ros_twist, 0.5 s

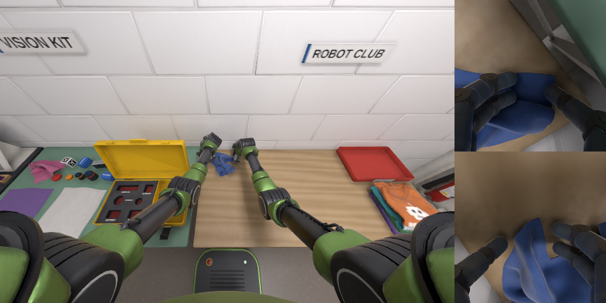R 705 -47 22, 0 26 -97, -100 1 1, 48, tips 0 -33 145, 12 32 147, -12 32 147. L 709 127 18, 0 0 -100, 71 70 0, 29, tips 0 24 146, 12 -23 147, -12 -23 147. Base. Head 0 52. Camera 110 0 856, 61 0 -79, 0 -100 0

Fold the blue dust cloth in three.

right_twist: {linear: {x: 0.000, y: 0.000, z: 0.000}, angular: {x: 0.00, y: 0.00, z: 0.00}}
right_gripper: {position: 0.048}
right_thumb: {thumb_x: 0.000, thumb_y: 0.000, thumb_z: 0.000}
right_index: {index_x: 0.000, index_y: 0.000, index_z: 0.000}
right_middle: {middle_x: 0.000, middle_y: 0.000, middle_z: 0.000}
left_twist: {linear: {x: -0.004, y: -0.003, z: 0.000}, angular: {x: 0.00, y: 0.00, z: 0.00}}
left_gripper: {position: 0.018}
left_thumb: {thumb_x: 0.000, thumb_y: -0.012, thumb_z: 0.000}
left_index: {index_x: 0.000, index_y: 0.011, index_z: 0.000}
left_middle: {middle_x: 0.000, middle_y: 0.011, middle_z: 0.001}
cmd_vel: {linear: {x: 0.000, y: 0.000}, angular: {z: 0.000}}
head: {pan: 0.00, tilt: 0.00}
